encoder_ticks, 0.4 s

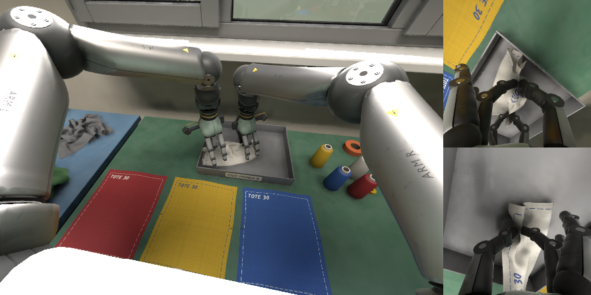R joints 104 -5 -124 57 -67 31 -60, 633 2 850, 0 0 -100, -82 -57 1, 0, tips 0 -7 144, 23 78 145, 0 11 145, -23 77 145. L joints 114 23 -118 95 -70 20 16, 555 127 895, 0 1 -100, 82 58 0, 0, tips 0 12 144, 23 -86 142, 0 -6 144, -23 -78 145. Torso joints 648. Base. Camera 134 14 1372, 65 11 -75, 16 -99 0
3235,1987,638,2698,1284,2397,1362,0,0,-7,144,23,78,145,0,11,145,-23,77,145,3343,2305,707,3132,1250,2273,2231,0,0,12,144,23,-86,142,0,-6,144,-23,-78,145,648,0,0,2048

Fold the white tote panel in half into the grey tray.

3273,2045,679,2775,1249,2377,1423,0,0,13,132,23,78,145,0,-19,128,-23,78,145,3363,2289,712,3120,1240,2301,2177,0,0,-8,134,23,-88,140,0,22,126,-23,-78,146,648,0,0,2048
